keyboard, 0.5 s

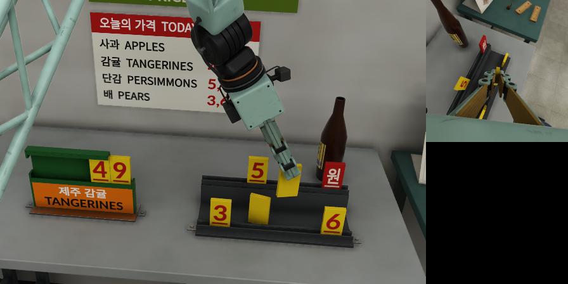R 182 589 927, 47 88 9, 19 0 -98, 9. Camera 774, 2 50 87, 100 -3 0

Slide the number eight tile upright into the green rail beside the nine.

> a40 r7 w9 q21 j1 x9
